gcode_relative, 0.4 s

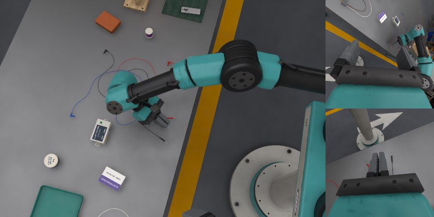R 648 -21 65, -78 30 -55, 31 95 8, 3. L 494 299 336, 65 -16 -74, 33 -82 47, 94. Camera 561 290 1210, 8 -30 -95, -97 -24 -1

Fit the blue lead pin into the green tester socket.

T1 G91 G1 X29.7 Y2.6 Z25.8 A3.5 B-12.8 C8.7 S0.4
